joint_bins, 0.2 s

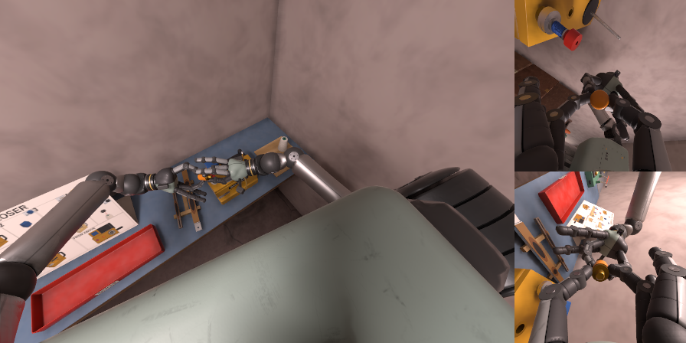R joints 3 26 -16 108 -56 2 26, 472 4 296, 28 94 -20, 7 19 98, 21, tips 0 -20 144, 23 77 145, 0 18 146, -23 79 144. L joints 47 38 -66 74 -55 53 -130, 492 32 291, -23 -97 -9, 51 -20 84, 20, tips 0 19 144, 23 -91 139, 0 -19 146, -23 -91 139. Torso joints 931. Base. Camera 117 -28 842, 47 -22 -85, -41 -91 0

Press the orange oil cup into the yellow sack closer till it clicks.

128 128 128 128 128 128 128 17 128 113 134 128 128 128 128 149 137 128 128 128 128 128 128 128 128 128 128 11 128 128 128 128 133 131 128 128 128 128 133 131 128 128 128 128
